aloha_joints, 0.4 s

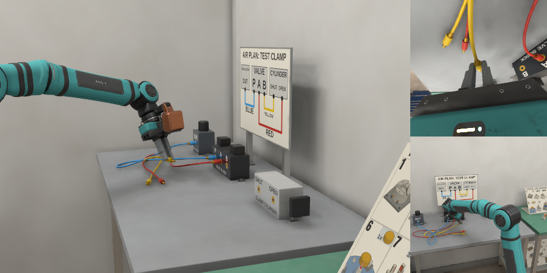R joints -15 10 94 -30 77 94, 762 73 87, 14 -47 -87, 95 31 -1, 14. Camera 49 -1340 461, 51 84 -19, 85 -52 -2
[-0.260, 0.170, 1.634, -0.527, 1.348, 1.632, 0.13]

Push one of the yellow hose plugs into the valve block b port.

[-0.148, 0.119, 1.713, -0.454, 0.910, 0.908, 0.00]
